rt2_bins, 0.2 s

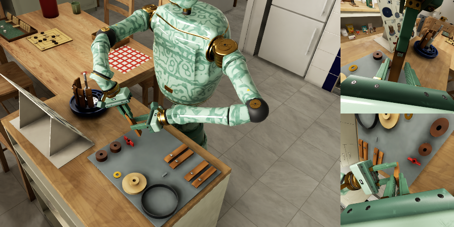R 489 104 192, -26 35 -90, 53 -73 -43, 11. L 470 127 150, 54 -73 -42, -81 -59 0, 40. Base. Camera 1035 870 1033, -54 -52 -66, -71 70 4

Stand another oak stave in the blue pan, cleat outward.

0 130 121 125 128 127 132 255 125 131 130 128 128 128 163 128 128 128
